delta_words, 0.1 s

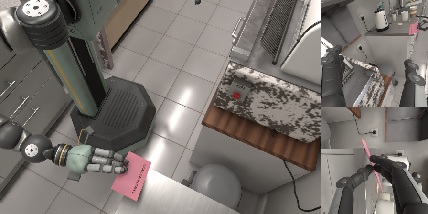R -105 681 177, 96 22 -18, 21 -98 -4, 0, tips 0 -11 144, 23 0 144, 0 4 146, -23 89 140. L 193 488 686, 18 25 -95, -93 37 -8, 126, tips 0 76 145, 23 -74 147, 0 -74 147, -23 -74 147. Camera 1628, 1 88 48, 100 -1 0

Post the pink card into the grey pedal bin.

R right 8 up 2 away 5 ccw 3 tipleft 2t500508497i500498499m500491495r500496502 L right 0
